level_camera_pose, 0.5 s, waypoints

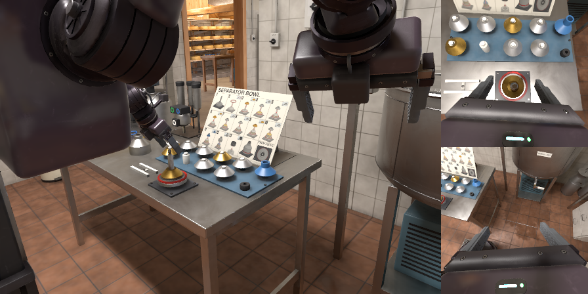R 169 96 379, 36 73 58, 89 -8 -45, 110. L -185 345 979, 40 85 33, 65 0 -76, 90. Base. Camera 1250, -1 34 94, 100 4 0
R542524345536573558589492455110 L454586495540585533565500424090 B500500500

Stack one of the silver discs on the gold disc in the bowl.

L471592512540586532563500422090
